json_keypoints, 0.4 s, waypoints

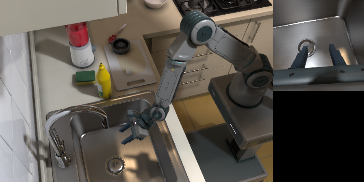R 640 27 887, 66 -6 -75, -9 -100 0, 50. Camera 752 599 1993, -17 -57 -80, -96 27 1
{"arm": {"points": [560.7, 34.2, 976.2, 643.3, 61.2, 886.4, 636.8, -8.1, 886.6]}}

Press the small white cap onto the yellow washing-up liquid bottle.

{"arm": {"points": [503.1, -57.7, 1054.5, 592.2, -60.0, 966.3, 561.8, -125.9, 967.3]}}
